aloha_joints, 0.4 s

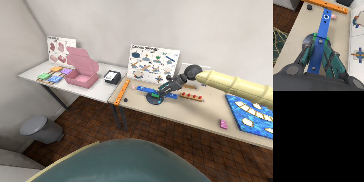R joints 94 30 86 112 108 55 -28, 610 145 90, -14 55 -82, 97 25 0, 33. Torso joints 548. Base. Camera 118 44 577, 58 38 -72, 55 -84 0
[1.637, 0.528, 1.504, 1.955, 1.886, 0.965, -0.490, 0.30, 0.548, 0.000, 0.000, 0.000]

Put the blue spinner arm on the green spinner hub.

[1.637, 0.528, 1.504, 1.954, 1.887, 0.965, -0.491, 0.46, 0.548, 0.000, 0.000, 0.000]
